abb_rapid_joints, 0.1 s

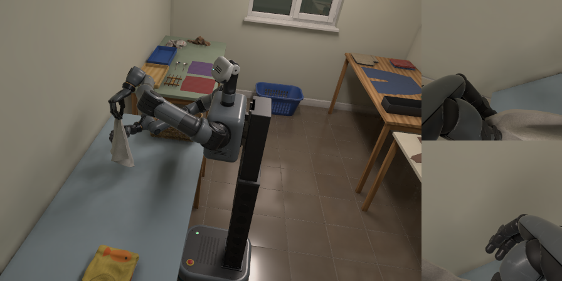R joints 28 48 -52 98 42 0 92, 629 -44 984, 9 97 -22, 100 -10 0, 44, tips 17 16 124, 26 77 125, 6 77 125, -15 77 121. L joints 114 34 -93 91 87 -115 108, 570 53 1201, -18 36 -92, -72 -68 -13, 0, tips 15 -37 125, 24 -49 124, 6 -50 125, -13 -48 121. Torso joints 710. Base. Camera -18 1423 2098, 7 -82 -57, -98 -15 9
T_ROB_R: MoveAbsJ [27.6,48.1,-51.6,98.1,42.2,0.2,91.9], vmax, fine, tool0;
T_ROB_R: g_MoveTo 43.9;
T_ROB_R: Set_thumb [17.0,16.4,123.9];
T_ROB_R: Set_index [26.2,76.6,124.8];
T_ROB_R: Set_middle [5.6,77.1,124.5];
T_ROB_R: Set_ring [-15.3,77.0,121.1];
T_ROB_L: MoveAbsJ [113.9,33.8,-93.0,91.5,86.6,-115.3,108.2], vmax, fine, tool0;
T_ROB_L: g_MoveTo 0.0;
T_ROB_L: Set_thumb [14.6,-36.7,124.7];
T_ROB_L: Set_index [23.6,-48.6,124.3];
T_ROB_L: Set_middle [5.6,-50.0,125.1];
T_ROB_L: Set_ring [-12.6,-47.8,121.2];
Set_torso [710.4];
Set_base [0.0,0.0,0.0];

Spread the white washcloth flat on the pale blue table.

T_ROB_R: MoveAbsJ [27.5,48.1,-51.6,98.1,42.2,0.2,91.9], vmax, fine, tool0;
T_ROB_R: g_MoveTo 44.1;
T_ROB_R: Set_thumb [17.0,16.5,123.9];
T_ROB_R: Set_index [26.3,76.4,124.8];
T_ROB_R: Set_middle [5.6,76.9,124.5];
T_ROB_R: Set_ring [-15.0,77.0,121.2];
T_ROB_L: Set_thumb [21.2,-71.2,109.0];
T_ROB_L: Set_index [21.8,-31.4,116.2];
T_ROB_L: Set_middle [5.6,-41.1,120.5];
T_ROB_L: Set_ring [-13.1,-48.0,121.1];
Set_base [-0.1,0.0,0.0];
